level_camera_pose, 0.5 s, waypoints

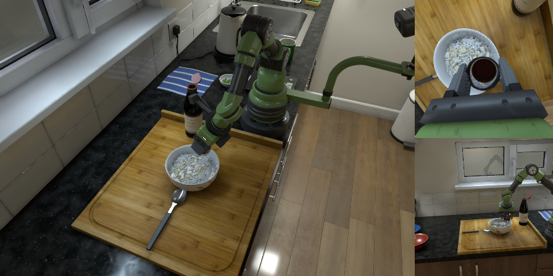R -12 619 643, -36 89 28, 60 -1 80, 52. Camera 756, 0 68 73, 100 0 0
R497655411464589528560499580052

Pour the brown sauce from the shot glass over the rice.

R497655409465590527561499579047
